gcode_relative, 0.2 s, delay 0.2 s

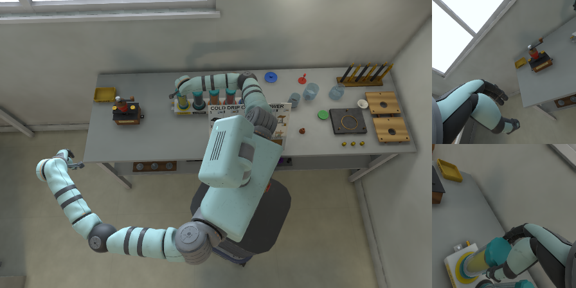R 521 -400 177, 0 0 -100, 76 -65 0, 57, tips 12 6 105, 18 75 105, 4 75 105. L 652 194 359, 0 0 -100, -83 56 0, 40, tips 13 -13 105, 18 -66 105, 4 -65 105. Base. Camera -52 252 1419, 19 -35 -92, -88 -47 -1

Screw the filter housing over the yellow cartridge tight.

T1 G91 G1 X0.3 Y0.1 Z0.6 A0.1 B0.0 C0.9 S64.8
T1 M100 (thumb) -0.1 -2.0 0.0
T1 M100 (index) 0.0 2.7 0.0
T1 M100 (middle) 0.0 0.3 0.0
T2 G91 G1 X0.0 Y0.0 Z0.0 A0.0 B0.0 C0.0 S40.2
